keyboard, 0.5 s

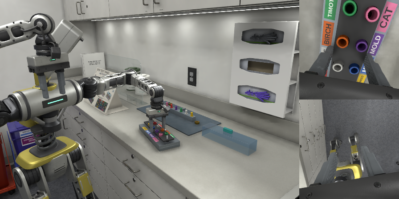R -314 204 740, 0 100 0, -63 0 -78, 47. L 23 555 1199, 0 100 0, -93 0 -38, 59. Base. Camera 610, -1 31 95, 100 4 0

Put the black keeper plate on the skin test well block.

L> f1 z15
